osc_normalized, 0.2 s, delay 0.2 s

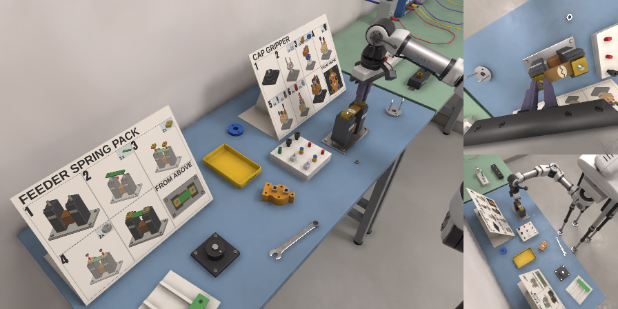R 674 -331 1020, 0 0 -100, 20 98 0, 12. Base. Camera 305 697 1736, 48 -53 -69, -74 -67 0

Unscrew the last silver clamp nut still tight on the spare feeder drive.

[0.000, 0.000, 0.000, 0.005, 0.004, -0.005, 0.51, 0.000, 0.000, 0.000]
